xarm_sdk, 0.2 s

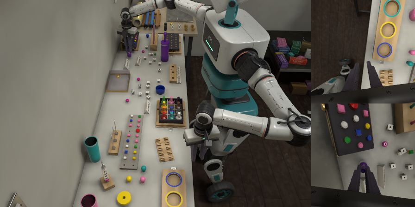R 499 -568 65, 0 0 -100, -87 50 0, 14. L 300 419 123, 0 0 -100, 100 5 0, 25. Base. Camera 578 1018 1029, -12 -72 -69, -99 17 0
right.set_servo_cartesian([498.6, -568.1, 65.4, 180.0, -0.1, -119.7])
right.set_gripper_position(93)
left.set_servo_cartesian([299.6, 418.9, 123.2, -179.8, 0.0, 93.0])
left.set_gripper_position(166)
base.move(0.0, 0.0, 0.0)

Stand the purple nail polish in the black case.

right.set_servo_cartesian([497.7, -563.3, 97.3, 180.0, 0.0, -118.7])
right.set_gripper_position(0)
left.set_servo_cartesian([299.5, 419.1, 123.2, -179.8, 0.0, 93.0])
